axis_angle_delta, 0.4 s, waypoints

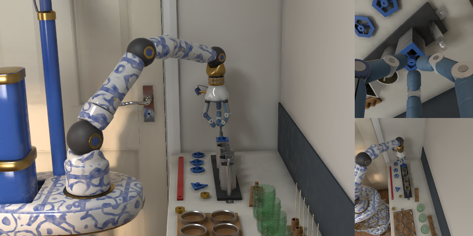R 494 364 156, 2 -1 -100, 94 33 2, 12, tips 0 -17 145, 11 6 144, -11 6 144. Base. Camera 361 -1640 720, -1 97 -26, 100 0 -3

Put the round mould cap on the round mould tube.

position: -6.2 6.9 -3.7; rotation: -0.01 0.04 1.00 34.4; gripper: 2.1; thumb: 0.0 -0.2 0.1; index: 0.5 0.3 0.2; middle: -0.6 0.3 0.3
base: 0.0 0.0 0.0
